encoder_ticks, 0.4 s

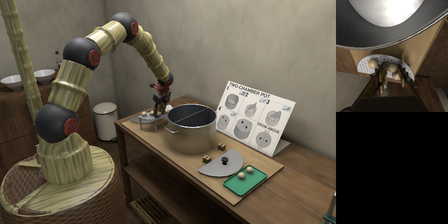R joints -35 39 27 75 46 30 64, 570 502 132, 0 44 -90, -92 -34 -17, 34. Torso joints 288. Base. Camera 51 -800 860, 36 81 -46, 91 -42 -3
1649,2495,2358,2902,2571,2393,2773,34,288,0,0,2048

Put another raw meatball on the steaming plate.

1652,2485,2358,2909,2567,2396,2775,41,288,0,0,2048
